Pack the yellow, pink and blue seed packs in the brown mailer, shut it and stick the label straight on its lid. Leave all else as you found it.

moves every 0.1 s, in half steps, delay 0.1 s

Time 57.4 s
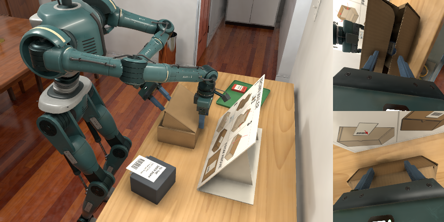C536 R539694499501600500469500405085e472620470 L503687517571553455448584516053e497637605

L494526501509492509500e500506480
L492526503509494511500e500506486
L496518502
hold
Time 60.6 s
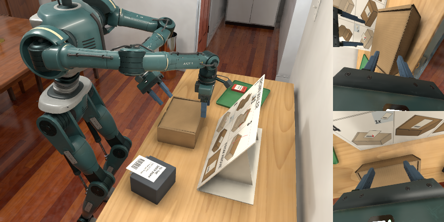C536 R538679497503600494474495404081e472609466 L502680518566567467433573514050e499633603

R445496448457470485493 L532494518488466531494
R440498445453468485500e476442467 L532496520488464533500
R438496445451468485493 L532496520488462535494
R436496445449468484500e480464478 L534496518486462535500
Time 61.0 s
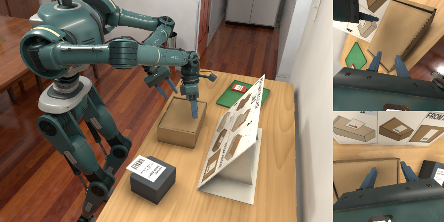C536 R526677486518592467492467406066e467597457 L509677522557579476418556489038e498633607

R436496445449466484493e482496464 L534498518486462535494
R438494445452466483500e484518460 L534496518488462535500
R440494447452468483493e486530460 L532494518488462535494
R439492451450468482500e493522477 L532496518488462535500
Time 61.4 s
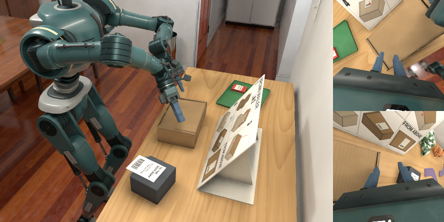C536 R512676473542571443508435425052e463594449 L516676526540590482414530459026e497634611

R439492453450468482492e500508496 L532496518488462535494
R439492453452468483500 L532494516488462535500
R442492457455468485500e496536483 L531494513488464533500
R463496474471480491500e478564449 L519496508492476521500
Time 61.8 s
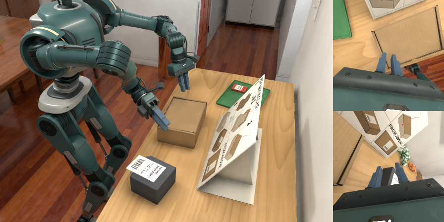C536 R498674462565540436512411457037e462598446 L523675530520596481426502433014e497635613

R487500490e466570442
Re464562448
Re465560456
R500500498e462560460 Le500500500
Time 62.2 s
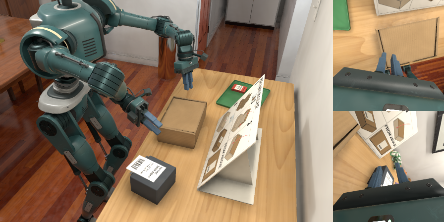C536 R494674459572529437511405469037e456611435 L525675531513597479434493426014e496635613

R500500500498500498500e449578452
Re454568465
R500500500500500500500e458558475
R500500500e460552479
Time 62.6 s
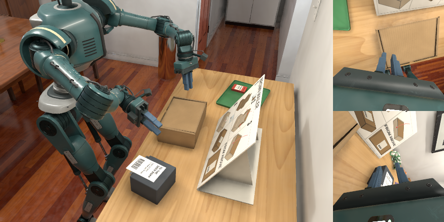C536 R494674459572528437511405470037e447624427 L525675531513597479433493426014e496635613

Re460552483
Re459556489
Re458554493
R500500500e460552498
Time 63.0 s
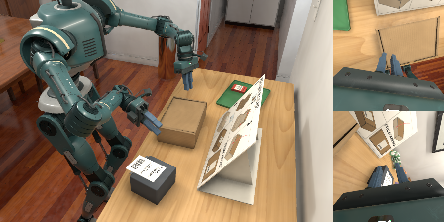C536 R494674459572529437511405469037e438636423 L525675531513597479433493426014e496635613

Re460552500
Re459552504
Re459550507
R498502500498500500500e460550512
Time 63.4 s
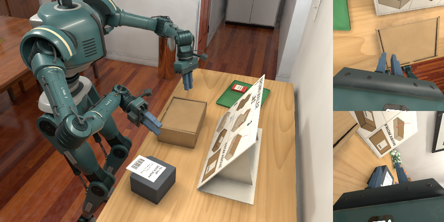C536 R494674459572529437511405469037e429648423 L525675531513597479433493426014e496635613

Re460548514
R500500500e460548518
Re457550521
Re457550527
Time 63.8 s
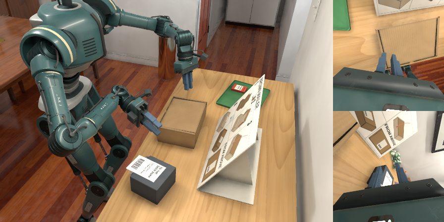C536 R494674459572528437511405470037e420659426 L525675531513597479433493426014e496635613

Re458548532
R498502500500500500500e458548536
Re457548541
R500500500500500500495e457546545 L500500500500500500495
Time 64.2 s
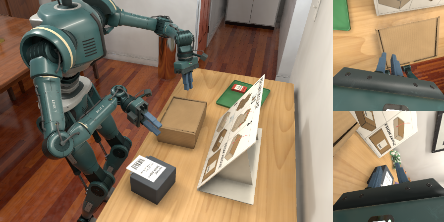C536 R494674459572528437511405470037e410670433 L525675531513597479433493426014e496635613

R476504483489494495500e431512506 L509498505497490510500
R436510461469482488495e394452440 L523496511491474525494
R411518450465476488500 L529492511488464533500
R403530451475480491500 L531490513488462535495
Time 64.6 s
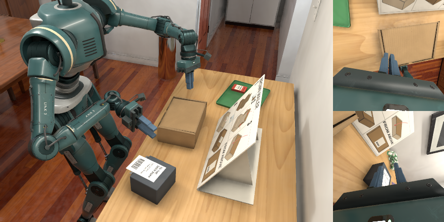C536 R487675454577519439509402481030e394670432 L528674533506597477442485420002e496635613

R406540455485488494500 L529492513488466531500
R414546456490492497500 L523494509491474523500
R443548466494496497500 L514496504495486511500
R482544482
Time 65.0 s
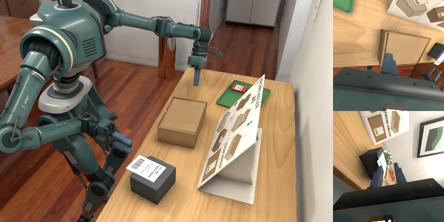C536 R467683444585507447505400496030e377649419 L534672535491594468469467411000e496636613

R503530494 L502500502500498500500
R504512498
hold
hold
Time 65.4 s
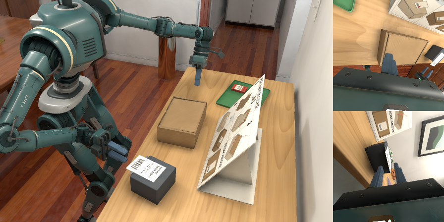C536 R465689441585505447504400497030e376650420 L534672536490594467472466410000e496636613

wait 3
L500502500
hold
hold
R502500498
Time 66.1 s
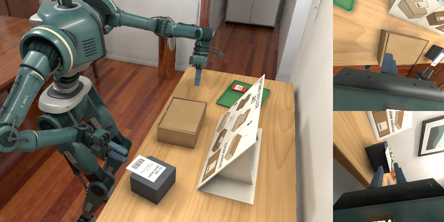C536 R465690441585505447504400497030e376650420 L534672535490594467472466410000e496636613

R511502491
R522502482500500500496
R529502479
R531500477498500500496
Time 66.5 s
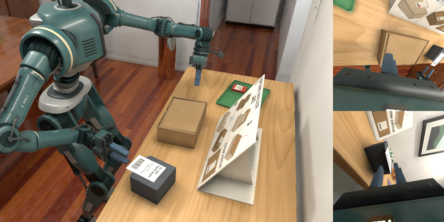C536 R467690439585505447504400497026e377650420 L534673536490594467472466410000e496636613

R528500481
R522502484
R513500491
hold
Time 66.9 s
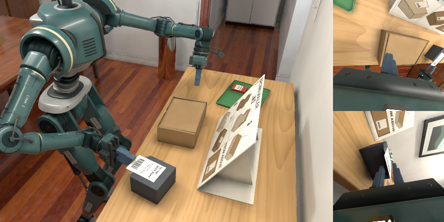C536 R473690435585505447504400498022e379651419 L534673536490594467472466410000e496636613

hold
R500500500502500500478
hold
hold
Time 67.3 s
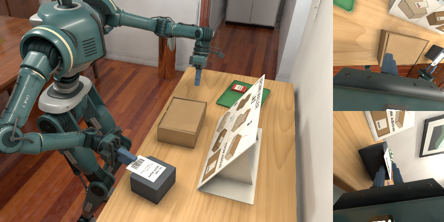C536 R474690435585505447504400497016e379651419 L534673536490594467472466410000e496636613

hold
hold
hold
hold
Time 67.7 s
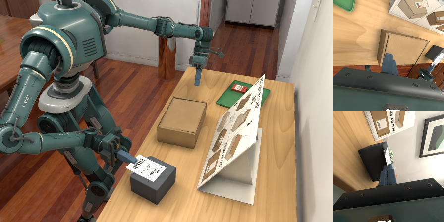C536 R474690435585505447504400497000e379651419 L534673536490594467472466410000e496636613

R500502500500500500500
hold
hold
R500486500
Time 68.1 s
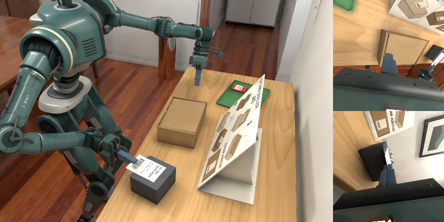C536 R474690435585505447504400497000e379651419 L534672536490594467472466410000e496636613

R500468500
R500448502502500504500
R503440510503500506500
R521450545503496506500e518504498
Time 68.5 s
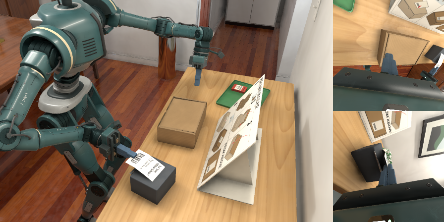C536 R474682435585508447506400496000e379647417 L534672535490594467472466410000e496636613

R541470581502492504500
R551486602502488500500
R552496610500488500500
R552500608500488500500
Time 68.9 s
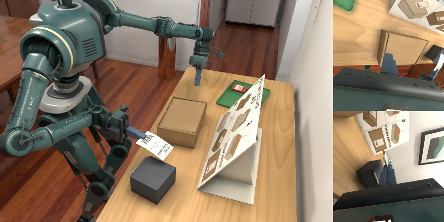C536 R483676454588511453509401495000e385656421 L534673535490594467472466410000e496636613

R551500606500488500500e557576565
R549500604500488500500e561564565
R547500602500488500500e559554567
R545500598500488500500
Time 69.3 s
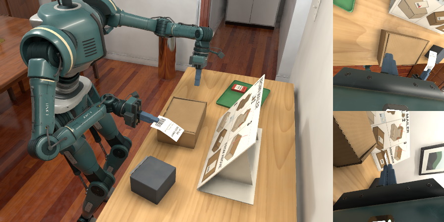C536 R494676477591511461510401496000e397675437 L534673536490594467472466410000e496636613

R546500596500488500500
R546500596500488500500
R542504589500490500500
R529522564502492502500
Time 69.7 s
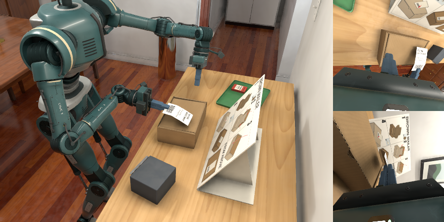C536 R504676499594510468510401497000e409684453 L534672536490594467472466410000e496636613

R516542538502494504500e514504522
R506544515502498504500e504500504
R502538502502498504500
R500524500
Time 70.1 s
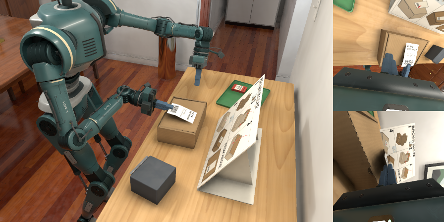C536 R507684506595513471512401496000e413685460 L534672535490594467472466410000e496636613

hold
hold
hold
L496506481
L492512461
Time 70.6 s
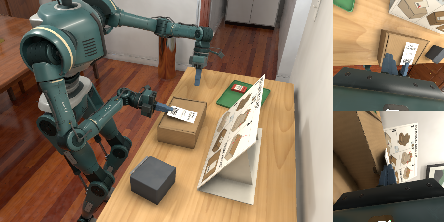C536 R507686506595514472513401496000e413685460 L534673536490594467472466410000e496636613

R500500498 L487518436
L485522418
L482526407e504502428
L482526407500498500500
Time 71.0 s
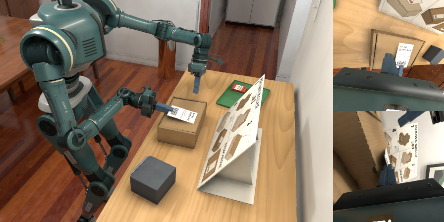C536 R507686506595514472513401496000e413685460 L532676522490594467472466410000e497638602

L483528414
L484534424
L491540455
L498540484
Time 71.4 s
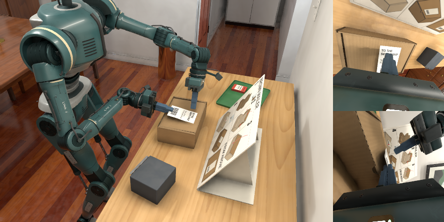C536 R507686506595514472513401496000e413685460 L528683503490594468473466410000e496639586

L500534500
L500526502
L500514500
R500500500500500500510
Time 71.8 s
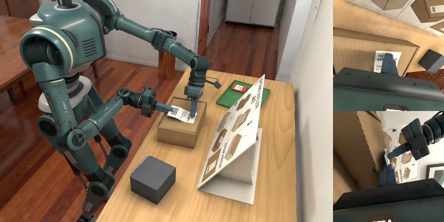C536 R507686506595514472513401496000e413685460 L528690501490594467473466410000e495642584

R500498500500500500509
R500496500
R500496500
R498496500
